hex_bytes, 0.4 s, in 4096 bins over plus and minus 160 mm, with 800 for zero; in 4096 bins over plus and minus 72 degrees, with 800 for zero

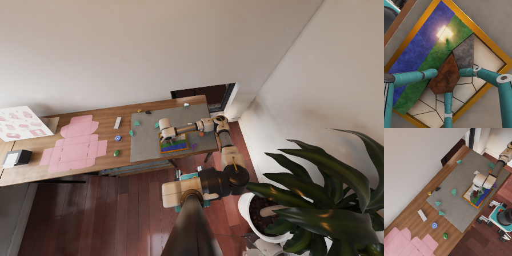R -186 1070 363, -2 100 -1, -34 0 94, 44, tips 0 -29 198, 24 15 199, -25 15 199. Base. Camera 1970, 0 92 40, 100 0 0

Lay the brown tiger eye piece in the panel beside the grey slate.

8267EE810800800800D2B80074A82E8EE88984C71888F84E800800800
